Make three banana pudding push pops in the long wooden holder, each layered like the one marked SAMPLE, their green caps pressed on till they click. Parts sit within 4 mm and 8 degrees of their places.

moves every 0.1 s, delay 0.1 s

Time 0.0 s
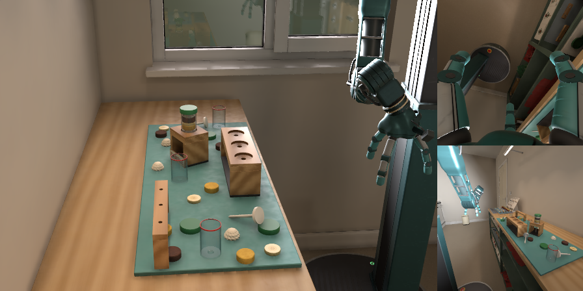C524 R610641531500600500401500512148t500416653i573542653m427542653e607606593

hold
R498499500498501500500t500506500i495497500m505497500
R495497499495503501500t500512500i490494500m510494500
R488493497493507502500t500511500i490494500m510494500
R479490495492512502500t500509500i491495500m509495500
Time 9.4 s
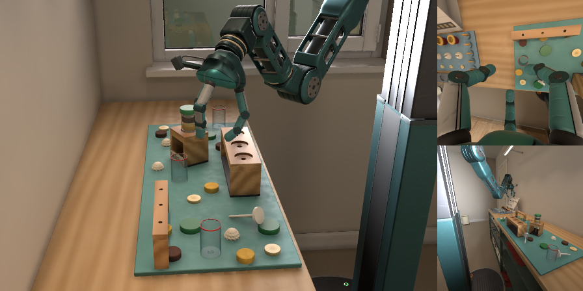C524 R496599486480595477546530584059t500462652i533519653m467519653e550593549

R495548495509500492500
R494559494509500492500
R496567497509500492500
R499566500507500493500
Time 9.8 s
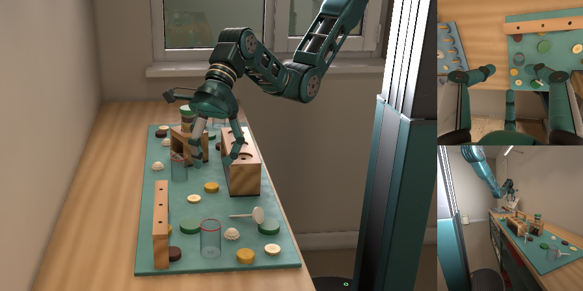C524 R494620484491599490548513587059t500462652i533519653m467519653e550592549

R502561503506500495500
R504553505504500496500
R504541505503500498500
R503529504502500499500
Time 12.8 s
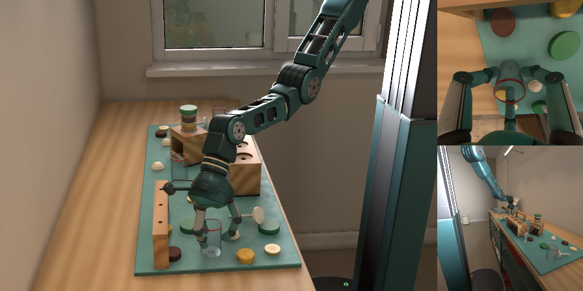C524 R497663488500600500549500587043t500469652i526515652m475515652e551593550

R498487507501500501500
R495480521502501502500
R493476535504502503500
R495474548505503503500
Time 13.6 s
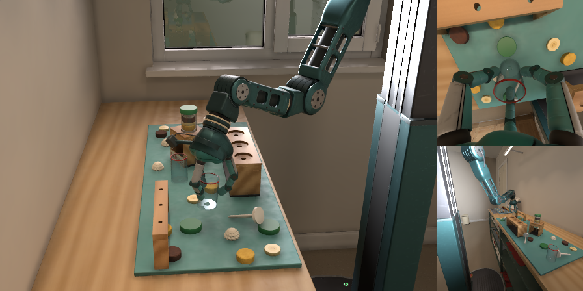C524 R496644520493599510557496582043t500469652i526515652m475515652e560607567

R519476560507508501500
R524478559506508501500
R527479558506508500500
R530481554506509499500
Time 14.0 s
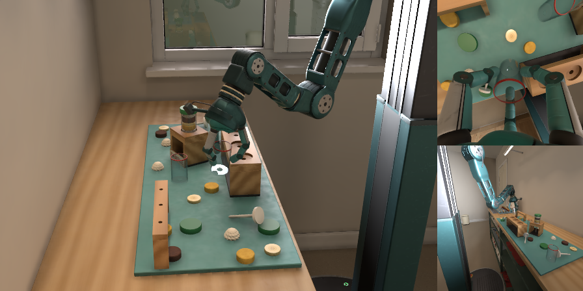C524 R506635544492598518566491575043t500469652i526515652m475515652e568613577

R530485549506508498500
R526492538505507496500
R520498527505505495500
R512507515504503495500
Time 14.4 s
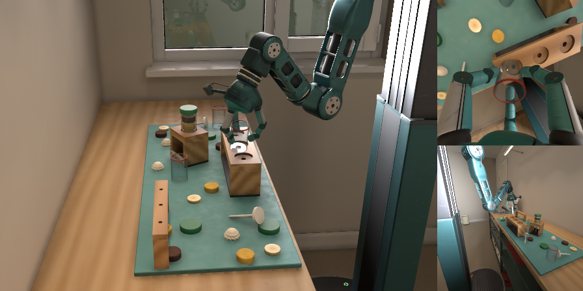C524 R517630561498597524572484567043t500469652i526515652m475515652e574616583

R505513507503501495500
R501511502
R500504500501500498500i489492495m511492495
Ri489492495m511492495
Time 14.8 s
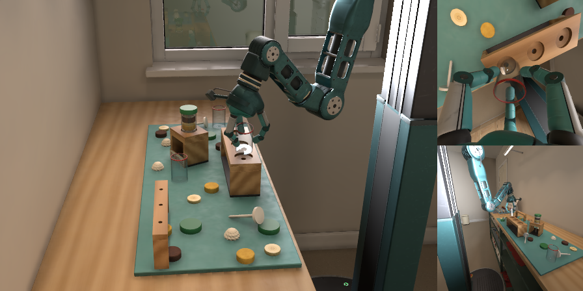C524 R519634562503596527572479566043t500469652i526515652m475515652e575616584

Ri489492495m511492495
R500501500500500501500i489492496m511492496
R499505499i489492496m511492496
R499509499500501501500i489492496m511492496
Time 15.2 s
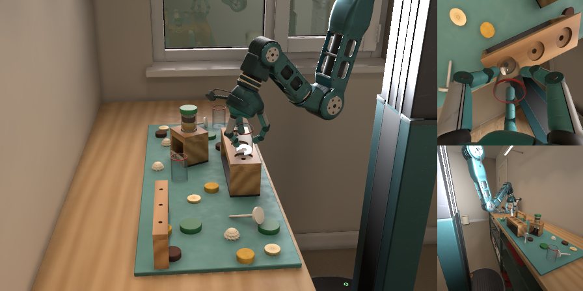C524 R519635562503596527572479566043t500469652i526515652m475515652e575616584

R499509499i489492495m511492495
R500508499i489492495m511492495
R500505496i489492495m511492495
R499502495499500500500i489492496m511492496
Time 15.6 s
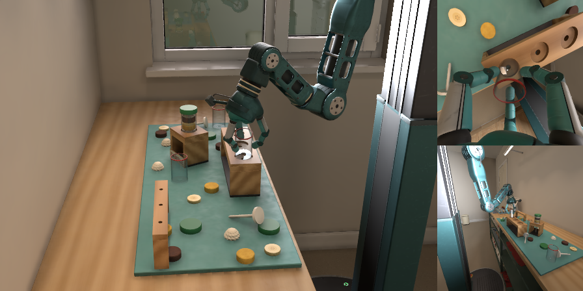C524 R519638561503596527573479565043t500469652i526515652m475515652e577616584

R499500499493500501500i489492496m511492496
R500501504487500502500i489491496m511492496
R501502508482500502500t500510496i489491495m511492495
R501503509482499502500i489491495m511492495
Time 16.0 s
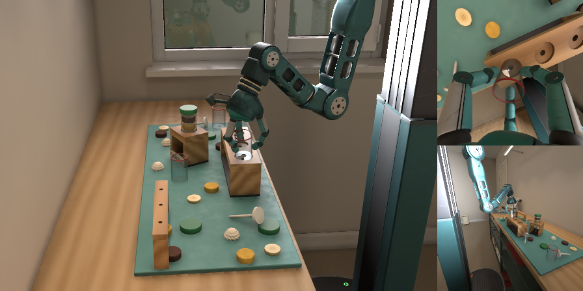C524 R518639562501599512573491568043t500470652i526515652m475515652e581617588

R501503508487500501500i489491495m511492495
R500502505494500501500t500508498i492493497m508494497
R500502502498500500500t500503499i497498499m503498499
Rt500499500i501500500m499500500
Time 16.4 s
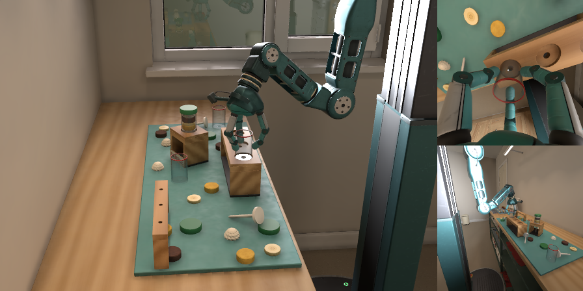C524 R519639564499600500573500569044t500469652i526515652m474515652e585618591

Rt500499500i501501500m499501500
Rt500498500i501501500m499501500
Rt500498500i502501500m498501500
Rt500497500i502501500m498501500
Rt500498500i502501500m497502500
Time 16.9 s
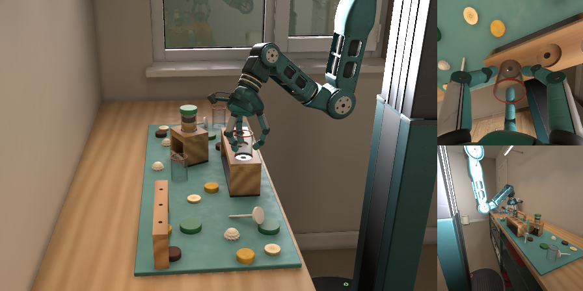C524 R519640564500600500573500568051t500465652i529517652m471517652e585618591

Ri502501500
Rt500499500i502501500
Rm499501500
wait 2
R500486500t500497500i503501500m497502500
R500471500
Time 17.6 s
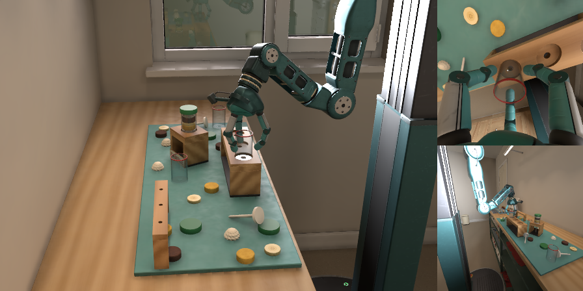C524 R519639564500600500573500568055t500464652i531518652m469518652e584618591

R499464499500500501500
R499467498500498502500
R498476493502491502500
R497486487504482501500
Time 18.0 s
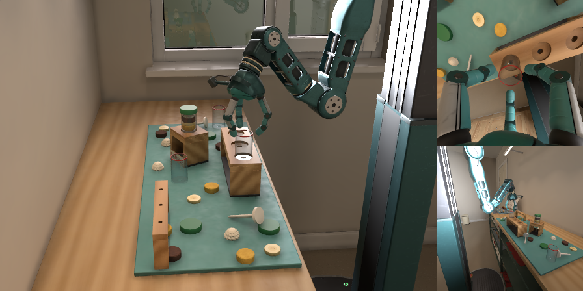C524 R518626564497600500571502570061t500461652i534519652m466520652e575616588

R496499480506473501500
R495509475508468501500
R496516470508465501500
R497518467506464501500
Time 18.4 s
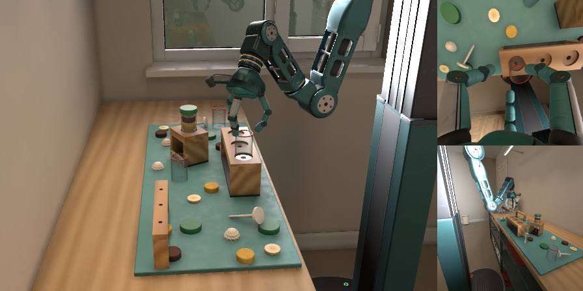C524 R516626555494599509539494592061t500461652i534519652m466520652e569615583

R500521466504464501500
R503523464502464501500
R507524461501463500500
R510525459499463500500
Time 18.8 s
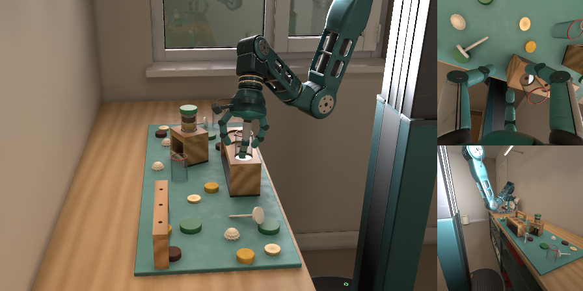C524 R517635541488599510487488599061t500461652i534519652m466520652e568614579

R514526458497464500500
R518528457496465499500
R522527460495467499500
R523524464494470499500
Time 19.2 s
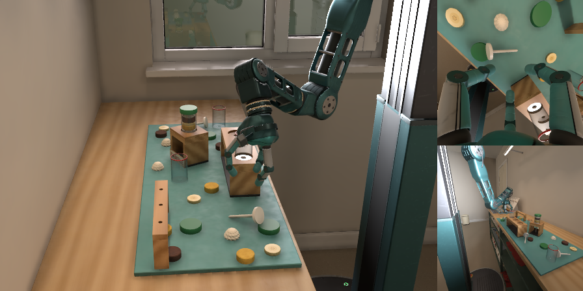C524 R523647522486599500440491579061t500461652i534519652m466520652e569613574

R519521474495478499500
R513517483496486499500
R507510492498493499500
hold
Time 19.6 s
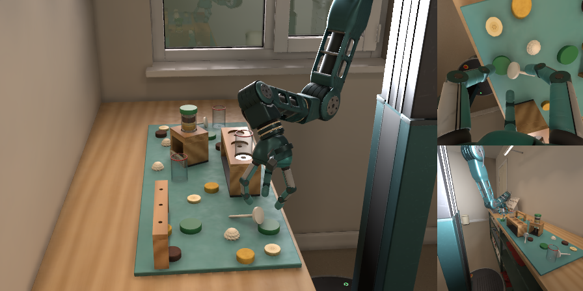C524 R530655512488599490420496559061t500461652i534519652m466520652e570612572

hold
hold
hold
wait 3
R498512501500500499500
